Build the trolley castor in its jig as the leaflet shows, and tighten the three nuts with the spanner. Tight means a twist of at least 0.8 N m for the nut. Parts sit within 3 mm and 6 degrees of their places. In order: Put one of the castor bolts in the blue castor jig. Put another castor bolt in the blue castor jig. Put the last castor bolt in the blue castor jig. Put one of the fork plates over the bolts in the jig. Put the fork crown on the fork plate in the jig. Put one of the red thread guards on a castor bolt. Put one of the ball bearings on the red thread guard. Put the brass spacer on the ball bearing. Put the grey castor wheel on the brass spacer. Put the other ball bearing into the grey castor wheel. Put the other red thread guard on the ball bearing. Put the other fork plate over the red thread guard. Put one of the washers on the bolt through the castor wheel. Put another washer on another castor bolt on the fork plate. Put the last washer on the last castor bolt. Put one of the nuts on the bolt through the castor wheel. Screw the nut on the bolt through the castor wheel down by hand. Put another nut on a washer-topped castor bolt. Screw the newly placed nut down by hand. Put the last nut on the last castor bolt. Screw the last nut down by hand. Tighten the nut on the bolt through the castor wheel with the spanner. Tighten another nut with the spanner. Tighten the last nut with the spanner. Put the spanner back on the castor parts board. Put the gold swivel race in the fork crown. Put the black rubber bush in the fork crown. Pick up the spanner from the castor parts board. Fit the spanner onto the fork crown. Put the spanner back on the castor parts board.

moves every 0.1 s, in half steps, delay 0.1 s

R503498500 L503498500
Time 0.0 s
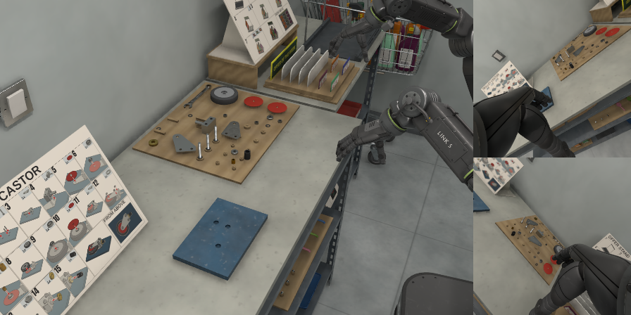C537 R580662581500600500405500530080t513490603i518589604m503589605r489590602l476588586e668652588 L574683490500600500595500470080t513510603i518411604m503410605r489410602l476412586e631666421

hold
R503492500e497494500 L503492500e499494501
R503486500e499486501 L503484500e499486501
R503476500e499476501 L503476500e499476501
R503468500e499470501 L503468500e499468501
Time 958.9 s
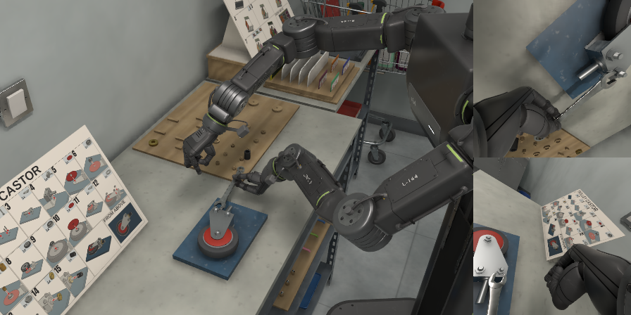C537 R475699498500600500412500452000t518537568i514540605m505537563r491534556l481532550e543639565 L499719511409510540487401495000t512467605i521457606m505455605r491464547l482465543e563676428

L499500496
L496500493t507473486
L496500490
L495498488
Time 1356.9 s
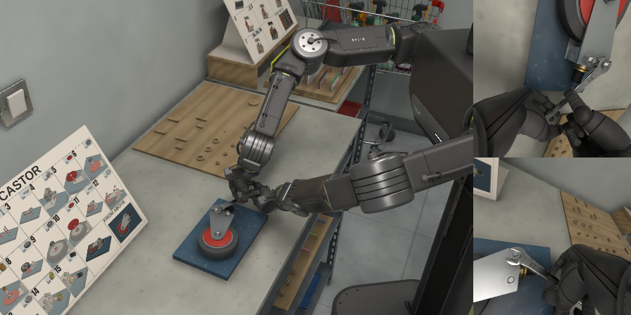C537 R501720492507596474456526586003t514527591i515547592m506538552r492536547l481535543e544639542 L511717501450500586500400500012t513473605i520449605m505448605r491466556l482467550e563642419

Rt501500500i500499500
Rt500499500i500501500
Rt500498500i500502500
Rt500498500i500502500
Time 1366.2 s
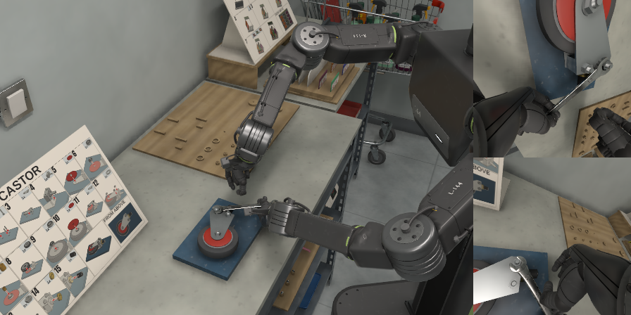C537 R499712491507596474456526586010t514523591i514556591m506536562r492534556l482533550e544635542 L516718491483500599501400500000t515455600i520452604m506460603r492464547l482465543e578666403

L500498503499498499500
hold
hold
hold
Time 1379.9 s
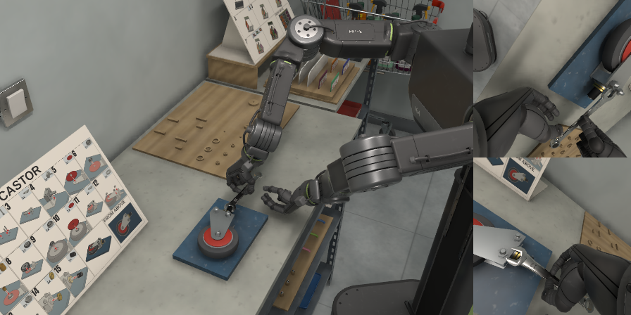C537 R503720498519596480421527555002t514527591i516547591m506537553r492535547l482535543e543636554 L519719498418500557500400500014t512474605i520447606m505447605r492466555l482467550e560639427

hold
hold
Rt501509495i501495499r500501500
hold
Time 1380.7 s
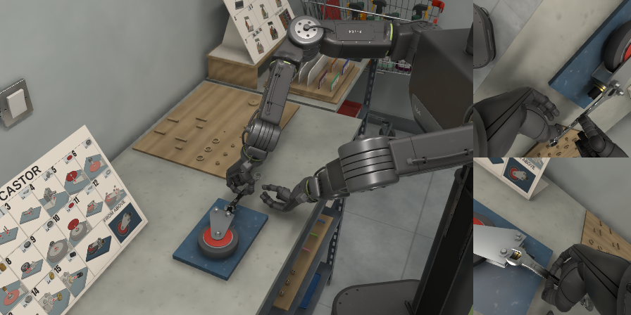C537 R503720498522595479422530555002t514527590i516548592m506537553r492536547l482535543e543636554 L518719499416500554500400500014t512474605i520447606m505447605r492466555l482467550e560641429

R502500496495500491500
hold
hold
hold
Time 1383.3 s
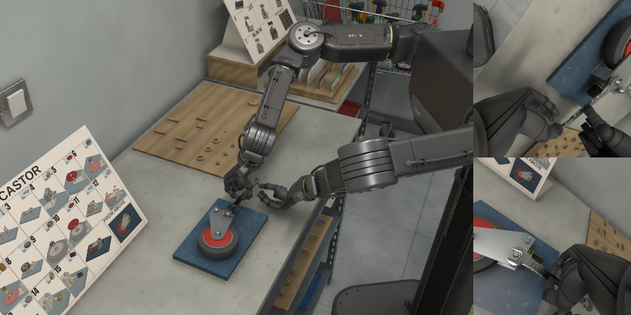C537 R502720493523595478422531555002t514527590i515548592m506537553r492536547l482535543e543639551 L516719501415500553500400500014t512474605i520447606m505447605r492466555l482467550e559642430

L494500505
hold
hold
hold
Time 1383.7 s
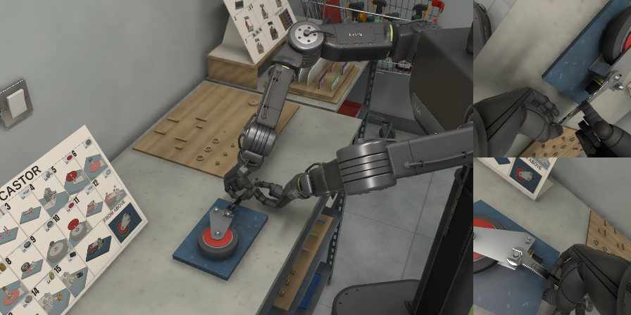C537 R502721493523595478422531555002t514527590i515548592m506537553r492536547l482535543e543638550 L513720503415500553500400500014t512474605i520447606m505447605r492466555l482467550e559643431

hold
hold
L502500496
hold
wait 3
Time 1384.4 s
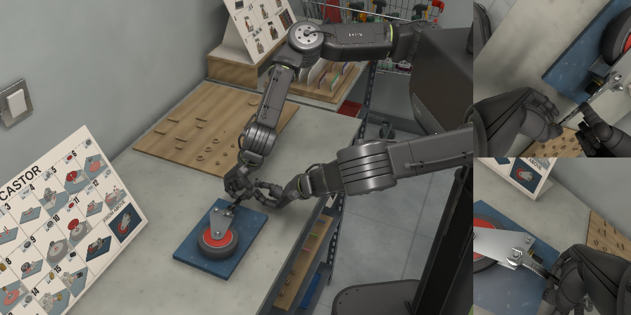C537 R502720493523595478422531555002t514527590i515548592m506537553r492536547l482535543e543638550 L513720502415500553500400500014t512474605i520447606m505447605r492466555l482467550e560644430

L499498501
L493498504e500508500
R503498497 L485496508e502514496
L482496510e501518499
L482496510e501514499
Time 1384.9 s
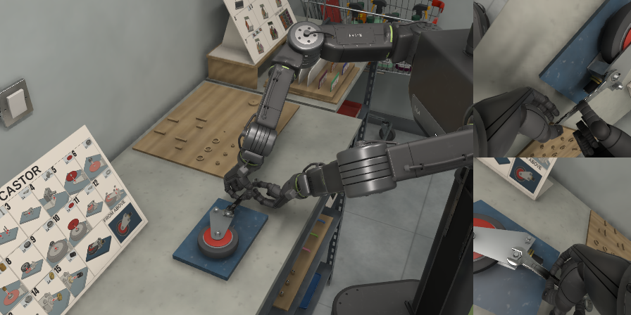C537 R502721493523595478422531555002t514527590i515548592m506537553r492536547l482535543e543639551 L511720503415500553500400500014t512474605i520447606m505447605r492466555l482467550e560645430

R501500499 L485496510e500512506
L487494509e500508503
L485490508t500499500i500502500m500502500e500508503
L488490508t501495499i500503499m500502499e501510499
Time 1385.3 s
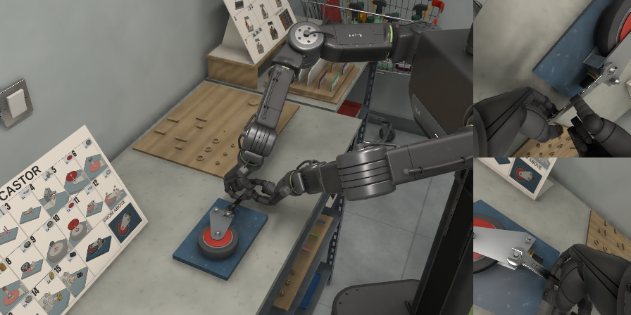C537 R502721493523595478422531555002t514527590i515548592m506537553r492536547l482535543e543639550 L508719505415500553500400500014t512474605i520447606m505447605r492466555l482467550e560646430

L490490506t500499500i500501500m500502500e501510499
L494492502e501512499
L499494501e503512492
hold
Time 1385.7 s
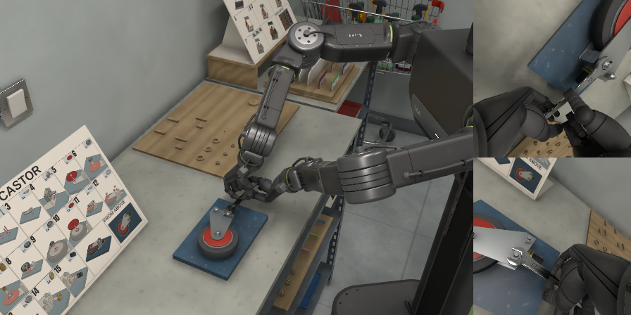C537 R502721493523595478422531555002t514527590i515548592m506537553r492536547l482535543e543639550 L506718506415500553500400500011t513472605i520449606m505449605r492466555l482467550e560648430

hold
hold
hold
Rt501504498i500497499
Rt499500500i500499500
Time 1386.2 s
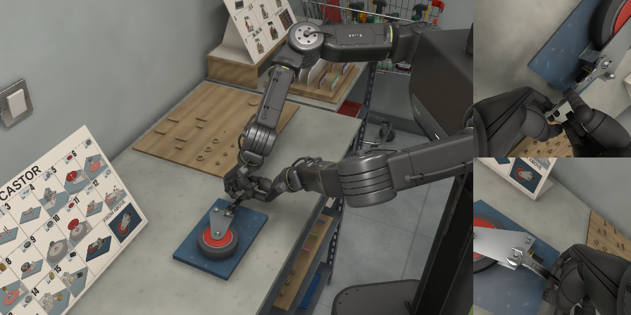C537 R502721493523595478422531555002t514527590i515548592m506537553r492536547l482535543e543639550 L506717506415500553500400500011t513473605i520449606m505449605r492466555l482467550e560649429

Rt500499500i500501500
Rt500498500i500502500
R504500499t500497500i500502500
Rt500497500i500503500
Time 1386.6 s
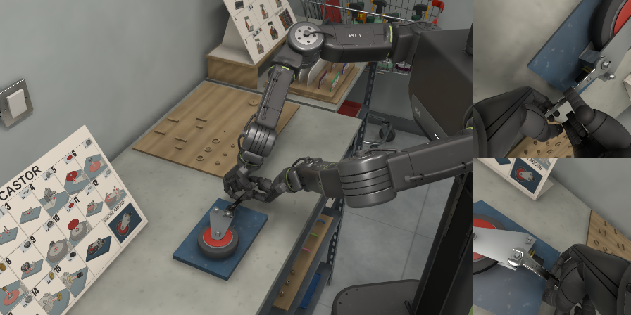C537 R502721493523595478422531555005t513526590i515550592m506537553r492536547l482535543e543639550 L506717506415500553500400500011t513473605i520449606m505449605r492466555l482467550e560649429

Rt500496500i499507499m500499504r500498502l500499502
Rt501498500m500499506r500497503l500498503
Ri499503499m500499506r500499505l500498505 Li500501499
Rm500500505r500500504
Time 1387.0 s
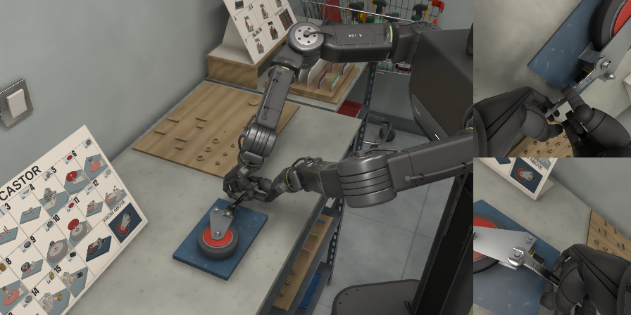C537 R502721493523595478422531555011t514522590i514556592m506536557r492534550l482533545e543639550 L506717506415500553500400500011t513473605i520448606m505449605r492466555l482467550e560649429

Rr500500502l501500503
Rm500500502r500500502 Li501500500
Rl501500501
Rr500500502l500500501
Rm499500501
hold
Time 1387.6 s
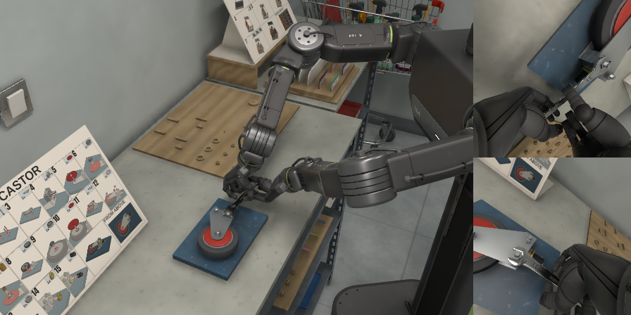C537 R502721493523595479422531555011t514523591i514556591m505536562r492534555l482533550e543639550 L506717506415500553500400500011t513473605i521449605m505449605r492466555l482467550e560649429

R503496500r500500501 Li499500500
R501494499
R501488499
R500482497 Li500501500
R500476497
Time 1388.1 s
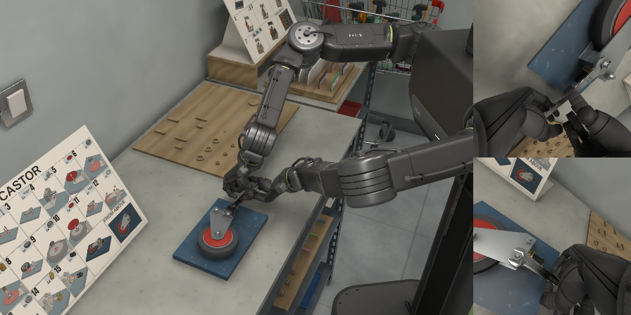C537 R502720493523595479422531555011t514523591i514556591m505536562r492534555l482533550e543638550 L506717506415500553500400500011t513473605i520449605m505449605r492466555l482467550e560649429

R499470496
R499468496
R499468496
R499476496
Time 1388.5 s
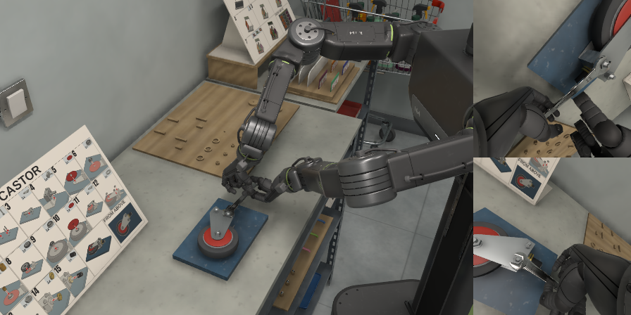C537 R501715492523595478422531555011t514523591i514556591m505536562r492534555l482533550e543636551 L506717506415500553500400500011t513473605i520449605m505449605r492466555l482467550e560649429

hold
hold
hold
Lt500496500m500503500
Lt500494500i500499500m500505500
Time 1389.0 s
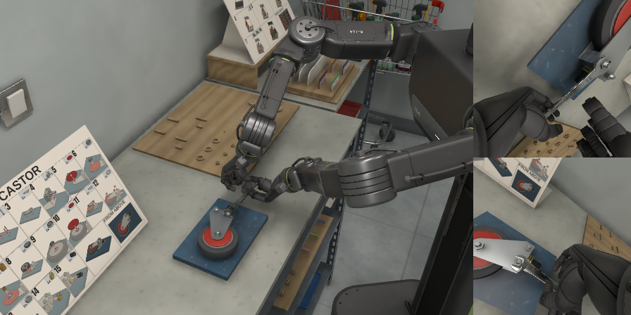C537 R501713491523595479422531555011t514523591i514556591m505536562r492534555l482533550e543635550 L506717506415500553500400500011t513473605i520449605m505449605r492466555l482467550e560649429

L501498501t500494500m500505500e501508499
Lt500494500m500506500e503512495
Lt500498499i500501500m500501499
Lt501493497i499504499m499503498r500500499
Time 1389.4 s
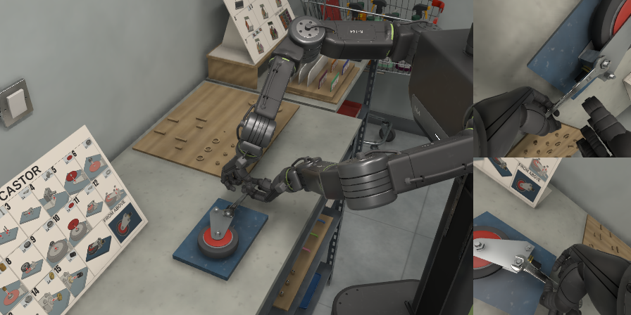C537 R501713492523595479422531555011t514523591i514556591m505536562r492534555l482533550e543635550 L506717506415500553500400500001t513466605i520448605m506455606r492466555l482467550e561650429

Lt502484492i499509497m499507495r500500497l500500498
L503500500t503476487i498513495m499511493l501500498
Lt503479488m499511494r500500498l501500498e503510495
L507500496500504500500r500500498l501499498
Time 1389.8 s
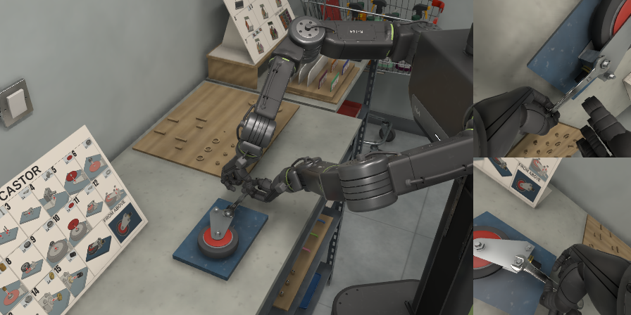C537 R501713491523595479422531555011t514523591i514556591m505536562r492534555l482533550e543635550 L506717506415500553500400500000t514456601i520452604m505459602r492466553l482467548e561650428

L512500492500510500500r500500498
R503498500 L515500490499516501500i497512495r500500498l500500498
L515500487499518501500t501482490r500500498l500500498
L516500485500520500500r500500498
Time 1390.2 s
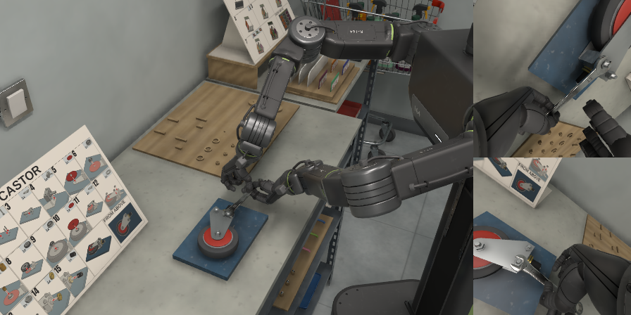C537 R501713492523595478422531555011t514523591i514556591m505536562r492534555l482533550e543635550 L508718505419500558500400500000t515457601i520452604m506460602r492466551l482466546e562651425

L516500485500518500500r500499498l500500498
L513500488500512500500t501482489i498513495m498508496r500499498l500499498
hold
Lr500499499
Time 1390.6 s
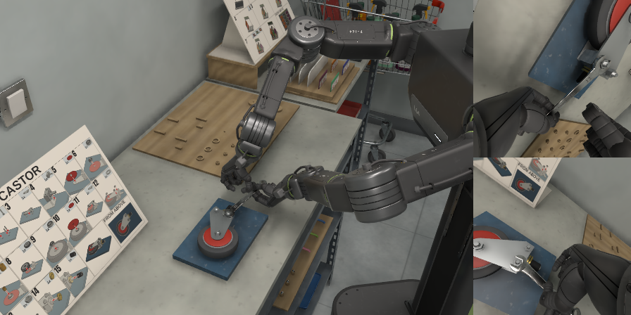C537 R501713492523595478422531555011t514523591i514556591m505536562r492534555l482533550e543635551 L510718504424500565500400501000t515456601i519452605m505460603r492465548l482466543e563650421

Lt502482489
L506500498
Lm499509495r499499499
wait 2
L513498491500508500500
L518498487500514500500
L518498487500514500500
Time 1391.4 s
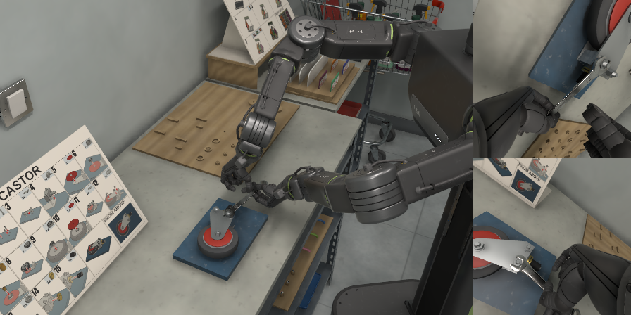C537 R501713492523595478422531555011t514523591i514556591m505536562r492534555l482533550e543635551 L510718504425500567500400501000t514456601i519452605m505461603r491464547l482465543e563650420

hold
hold
hold
hold
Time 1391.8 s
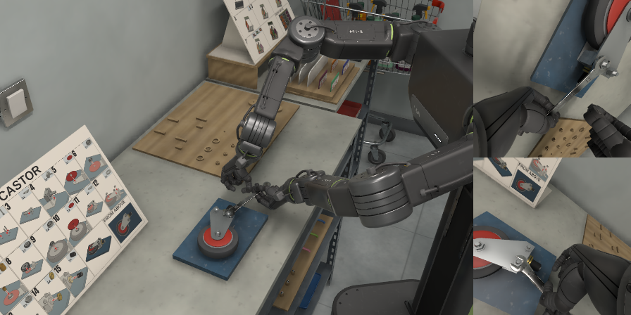C537 R501713492523595478422531555011t514523591i514556591m505536562r492534555l482533550e543635551 L512718503430500571500400501000t514456601i519452605m505461603r491464547l482465543e564650418

L510500491500508500500
L515500484500514500500
L514500485501514499500
L510500491
hold
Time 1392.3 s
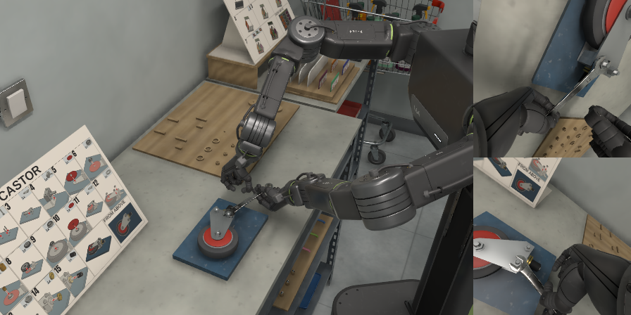C537 R501713492523595478422531555011t514523591i514556591m505536562r492534555l482533550e543635551 L513718501434500575500400500000t514456601i519452605m505460603r491464547l482465543e565649416

L506500495
hold
hold
L511500488500508500500
L514500482500514500500
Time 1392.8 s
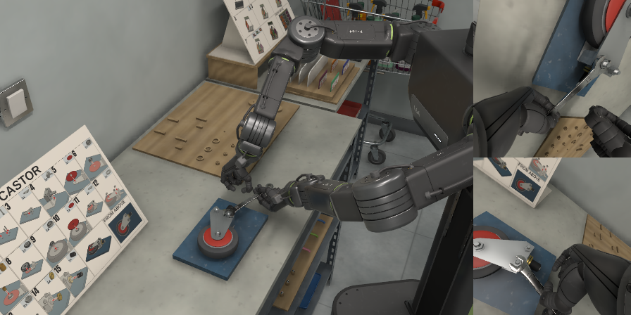C537 R501713492523595478422531555011t514523591i514556591m505536562r492534555l482533550e543635551 L513718501435500576500400500000t514456601i519452605m505460603r491464547l482465543e566649415

L514500482
L512500487
L509500489499502499500m499509494
hold
